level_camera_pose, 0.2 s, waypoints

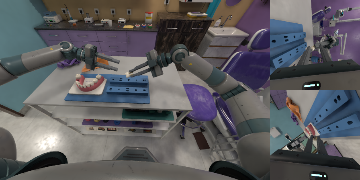R -16 351 416, -83 54 12, 30 62 -72, 18. L -108 318 447, 95 32 -5, 33 -94 8, 41. Base. Camera 510, 0 77 64, 100 0 0
R496588354417554512530562428018 L473580362595532495533406508041 B500500500

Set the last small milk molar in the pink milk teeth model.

R501585358409541507507532405000 L485580363598521495521402499041
